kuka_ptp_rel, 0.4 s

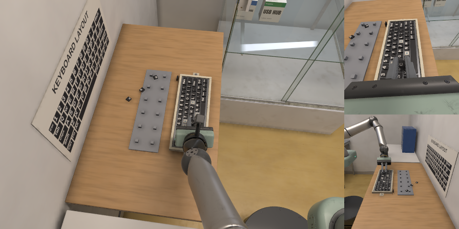R joints -31 63 -60 115 152 -12 111, 503 -300 894, 8 -83 -55, -100 -9 -1, 15. Torso joints 520. Base. Camera 514 108 1652, 7 -49 -87, -99 -13 -1

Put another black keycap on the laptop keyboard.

PTP_REL {A1 1.79, A2 -1.27, A3 2.15, A4 -0.81, A5 -2.50, A6 -4.18, A7 3.68}
GRIP(0.0)
